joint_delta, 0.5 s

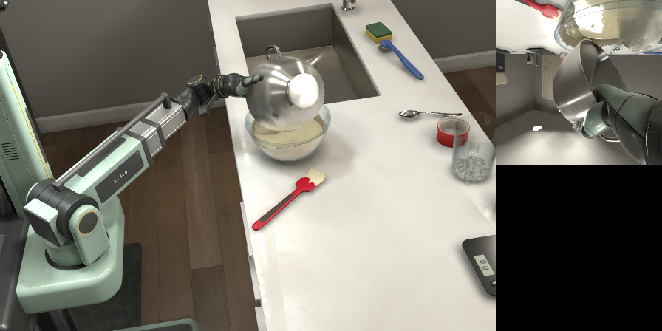R joints -46 94 44 80 -108 -76 -55, 580 247 280, 35 -59 73, 90 0 -43, 2, tips 16 44 123, 22 57 125, 4 63 124, -12 65 119. Torso joints 543. Camera 452 -1147 1150, 4 77 -64, 99 -12 -9

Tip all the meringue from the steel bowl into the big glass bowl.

R500489501500467500508498t502527485i499490496m501484492r500495498
